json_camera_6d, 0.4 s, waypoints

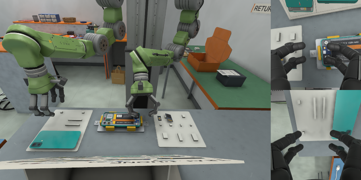R -332 68 514, -3 82 57, 0 57 -82, 64, tips 18 -40 142, 18 40 142, -18 40 142, -18 -40 142. L 33 112 530, 5 100 -5, -99 6 13, 44, tips 18 30 131, 18 -30 130, -18 -30 130, -18 30 132. Base. Camera 440, 3 -82 -57
{"right": {"position": [-0.332, 0.068, 0.514], "rotation": [1.000, 0.020, 0.019, 0.004, 0.565, -0.825], "gripper": 0.064, "thumb": [0.018, -0.040, 0.142], "index": [0.018, 0.040, 0.142], "middle": [-0.018, 0.040, 0.142], "ring": [-0.018, -0.040, 0.142]}, "left": {"position": [0.033, 0.112, 0.530], "rotation": [-0.130, -0.046, -0.991, -0.990, 0.058, 0.127], "gripper": 0.044, "thumb": [0.018, 0.030, 0.131], "index": [0.018, -0.030, 0.130], "middle": [-0.018, -0.030, 0.130], "ring": [-0.018, 0.030, 0.132]}, "base": [0.000, 0.000, 0.000]}

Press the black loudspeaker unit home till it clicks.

{"right": {"position": [-0.334, 0.069, 0.514], "rotation": [1.000, 0.019, 0.019, 0.004, 0.566, -0.824], "gripper": 0.064, "thumb": [0.018, -0.040, 0.142], "index": [0.018, 0.040, 0.142], "middle": [-0.018, 0.040, 0.142], "ring": [-0.018, -0.041, 0.142]}, "left": {"position": [0.059, 0.102, 0.528], "rotation": [-0.050, -0.036, -0.998, -0.996, 0.078, 0.047], "gripper": 0.039, "thumb": [0.018, 0.028, 0.131], "index": [0.018, -0.028, 0.130], "middle": [-0.018, -0.028, 0.130], "ring": [-0.018, 0.029, 0.133]}, "base": [0.000, 0.000, -0.001]}
